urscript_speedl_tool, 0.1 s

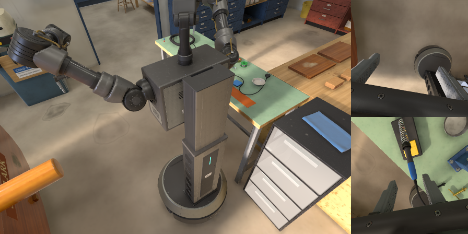R 68 635 1482, -11 99 7, 99 11 -2, 50. L -578 610 839, 0 100 0, 86 0 52, 110. Base. Camera 1712, -4 72 69, 100 6 0

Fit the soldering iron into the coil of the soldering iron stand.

halt
